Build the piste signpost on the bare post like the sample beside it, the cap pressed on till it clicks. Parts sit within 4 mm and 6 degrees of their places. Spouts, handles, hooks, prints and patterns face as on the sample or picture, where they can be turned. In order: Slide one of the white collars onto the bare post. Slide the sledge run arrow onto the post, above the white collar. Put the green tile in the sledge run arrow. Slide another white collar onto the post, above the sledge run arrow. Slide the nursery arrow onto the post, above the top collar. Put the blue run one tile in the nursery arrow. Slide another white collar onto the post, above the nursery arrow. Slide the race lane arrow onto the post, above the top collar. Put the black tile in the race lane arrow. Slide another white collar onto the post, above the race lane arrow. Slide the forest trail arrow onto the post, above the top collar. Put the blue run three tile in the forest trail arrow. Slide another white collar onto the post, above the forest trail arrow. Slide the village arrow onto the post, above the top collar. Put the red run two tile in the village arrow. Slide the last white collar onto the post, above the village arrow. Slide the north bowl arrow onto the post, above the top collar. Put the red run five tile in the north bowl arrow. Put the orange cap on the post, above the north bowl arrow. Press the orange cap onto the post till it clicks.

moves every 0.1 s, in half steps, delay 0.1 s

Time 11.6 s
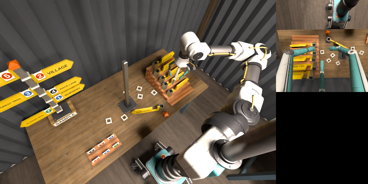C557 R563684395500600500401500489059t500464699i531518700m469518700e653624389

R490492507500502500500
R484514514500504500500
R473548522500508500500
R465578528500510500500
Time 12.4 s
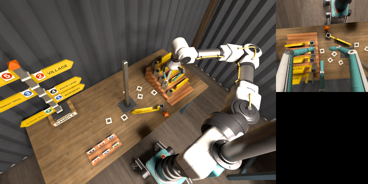C557 R555702403501600499400501499059t500464699i531518700m469518700e645631393

R457630534502518501500
R457630534502518501500
R459630534502518501500
R459630534501518502500
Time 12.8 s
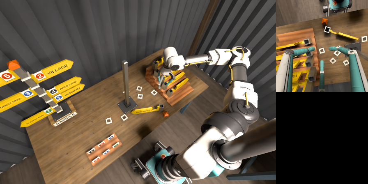C557 R548723409501600499400501509059t500464699i531518700m469518700e637638397

R459632534501516502500e447554512
R459632534503516503500e443552511
R462630533504516501500
R465624528504516501500
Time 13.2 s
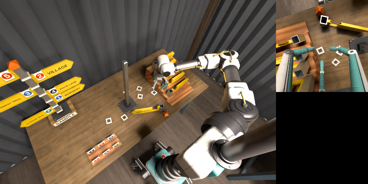C557 R541744415500600499402501517059t500464699i531518700m469518700e628646399

R473612522502514501500
R479596515502512501500
R487572509
R493550502
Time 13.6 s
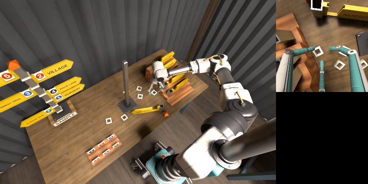C557 R538761418501600499403501524059t500464699i531518700m469518700e621654399

R498526499
R499512498
hold
hold
